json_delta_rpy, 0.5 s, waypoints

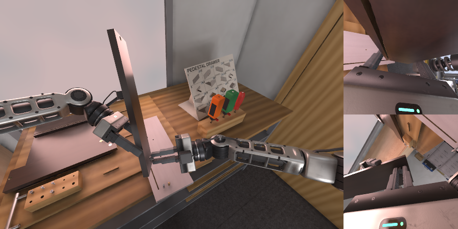R 355 21 154, -1 99 -14, -59 -12 -80, 12. L 373 62 209, -36 -75 -55, -86 5 50, 87. Base. Camera 124 -8 540, 75 -8 -66, -10 -99 0

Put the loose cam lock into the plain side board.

{"right": {"position": {"x": 0.1, "y": 5.0, "z": 0.0}, "rotation": {"roll": 0.0, "pitch": 0.0, "yaw": 0.1}, "grip": 0.00}, "left": {"position": {"x": 0.2, "y": -0.3, "z": 1.1}, "rotation": {"roll": -0.2, "pitch": -0.4, "yaw": 0.1}, "grip": 0.60}}
